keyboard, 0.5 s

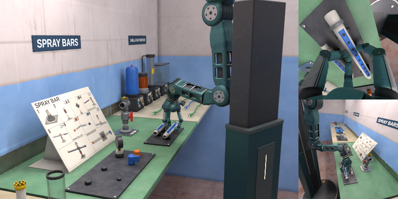R 102 463 1547, -7 100 2, 19 3 -98, 11, tips 0 -6 146, 27 15 152, -5 3 150. Base. Camera 504, 0 20 98, 100 1 0

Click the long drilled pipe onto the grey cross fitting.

> a1 r17 z27 thumb 0 0 2 middle 0 2 4
